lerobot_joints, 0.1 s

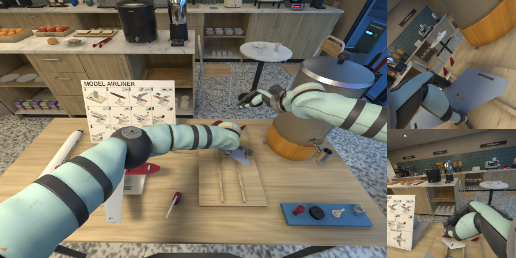R joints 63 71 -61 105 74 -33 96, 566 -168 283, 13 76 -64, 99 -17 0, 0, tips 12 35 103, 18 42 105, 3 41 105. L joints 84 1 -90 53 66 -60 87, 535 -149 79, 0 0 -100, -95 30 0, 58, tips 12 -4 105, 18 -81 107, 3 -68 105. Torso joints 319. Base. Head 0 42. Camera 106 -2 631, 70 0 -71, 0 -100 0
{"right_j1.pos": 63.0, "right_j2.pos": 71.0, "right_j3.pos": -60.6, "right_j4.pos": 104.9, "right_j5.pos": 74.3, "right_j6.pos": -33.2, "right_j7.pos": 95.6, "right_grip.pos": 0, "right_thumb_x.pos": 11.9, "right_thumb_y.pos": 35.4, "right_thumb_z.pos": 103.3, "right_index_x.pos": 18.0, "right_index_y.pos": 42.4, "right_index_z.pos": 105.1, "right_middle_x.pos": 3.4, "right_middle_y.pos": 40.9, "right_middle_z.pos": 105.0, "left_j1.pos": 83.6, "left_j2.pos": 0.6, "left_j3.pos": -90.4, "left_j4.pos": 52.9, "left_j5.pos": 66.2, "left_j6.pos": -60.3, "left_j7.pos": 87.0, "left_grip.pos": 71, "left_thumb_x.pos": 12.4, "left_thumb_y.pos": -4.3, "left_thumb_z.pos": 105.1, "left_index_x.pos": 18.1, "left_index_y.pos": -80.8, "left_index_z.pos": 106.8, "left_middle_x.pos": 3.3, "left_middle_y.pos": -68.2, "left_middle_z.pos": 104.9, "t1.pos": 318.8, "forward.pos": 0.0, "left.pos": 0.0, "turn_left.pos": 0.0, "pan.pos": 0.0, "tilt.pos": 42.0}

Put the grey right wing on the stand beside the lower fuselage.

{"right_j1.pos": 63.0, "right_j2.pos": 71.0, "right_j3.pos": -60.6, "right_j4.pos": 104.9, "right_j5.pos": 74.3, "right_j6.pos": -33.3, "right_j7.pos": 95.6, "right_grip.pos": 0, "right_thumb_x.pos": 12.5, "right_thumb_y.pos": 38.2, "right_thumb_z.pos": 102.9, "right_index_x.pos": 17.9, "right_index_y.pos": 39.7, "right_index_z.pos": 104.7, "right_middle_x.pos": 3.1, "right_middle_y.pos": 40.1, "right_middle_z.pos": 104.9, "left_j1.pos": 84.3, "left_j2.pos": 1.4, "left_j3.pos": -89.8, "left_j4.pos": 54.3, "left_j5.pos": 67.0, "left_j6.pos": -61.6, "left_j7.pos": 87.2, "left_grip.pos": 53, "left_thumb_x.pos": 13.5, "left_thumb_y.pos": -17.1, "left_thumb_z.pos": 105.1, "left_index_x.pos": 17.8, "left_index_y.pos": -74.3, "left_index_z.pos": 108.2, "left_middle_x.pos": 3.4, "left_middle_y.pos": -66.0, "left_middle_z.pos": 104.7, "t1.pos": 318.8, "forward.pos": 0.0, "left.pos": 0.0, "turn_left.pos": 0.0, "pan.pos": 0.0, "tilt.pos": 42.0}
